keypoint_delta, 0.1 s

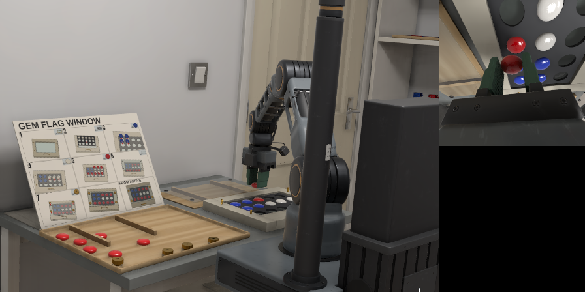R 149 481 2018, 0 100 0, 72 0 -69, 31. Base. Camera 561, 1 18 98, 100 -7 0

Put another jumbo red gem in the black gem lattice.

R534510525505499497496499502 B500500500
